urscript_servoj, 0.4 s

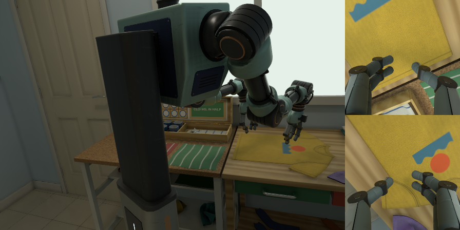R joints 33 -11 61 0 -93 6, 593 -107 108, 3 16 -99, 100 0 3, 34, tips 0 -26 145, 12 25 146, -12 25 147. L joints 34 -11 61 0 -93 5, 592 104 108, 2 -16 -99, -100 1 -2, 34, tips 0 26 145, 12 -25 147, -12 -25 147. Torso joints 839. Base. Camera -423 -594 599, 58 76 -30, 77 -63 -10
servoj([0.5823, -0.1882, 1.0714, 0.0000, -1.6146, 0.0972]) # right
rq_move(186) # right
set_thumb([0.000, -0.026, 0.145]) # right
set_index([0.012, 0.025, 0.146]) # right
set_middle([-0.012, 0.025, 0.147]) # right
servoj([0.5876, -0.1952, 1.0615, -0.0080, -1.6187, 0.0945]) # left
rq_move(187) # left
set_thumb([0.000, 0.026, 0.145]) # left
set_index([0.012, -0.025, 0.147]) # left
set_middle([-0.012, -0.025, 0.147]) # left
set_torso([0.839])
set_base([0.000, 0.000, 0.0000])

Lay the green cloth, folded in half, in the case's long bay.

servoj([0.5712, -0.1910, 1.0937, -0.0038, -1.6234, 0.0962]) # right
rq_move(187) # right
set_thumb([0.000, -0.026, 0.146]) # right
set_middle([-0.012, 0.024, 0.147]) # right
servoj([0.5764, -0.1972, 1.0840, -0.0110, -1.6278, 0.0932]) # left
rq_move(186) # left
set_thumb([0.000, 0.026, 0.146]) # left
set_base([-0.028, -0.001, 0.0946])
